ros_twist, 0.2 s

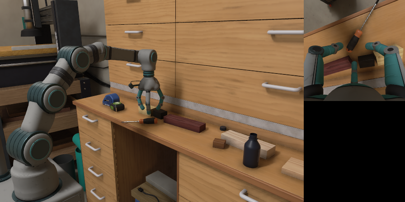R 674 93 86, 0 0 -100, 75 66 0, 77, tips 0 -49 179, 42 24 178, -42 24 179. Camera -204 -893 525, 64 71 -29, 73 -68 -2

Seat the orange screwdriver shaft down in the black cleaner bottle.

twist: {linear: {x: 0.001, y: 0.002, z: -0.007}, angular: {x: 0.00, y: 0.00, z: 0.00}}
gripper: {position: 0.078}
thumb: {thumb_x: 0.000, thumb_y: 0.000, thumb_z: 0.000}
index: {index_x: 0.000, index_y: 0.000, index_z: 0.000}
middle: {middle_x: 0.000, middle_y: 0.000, middle_z: 0.000}
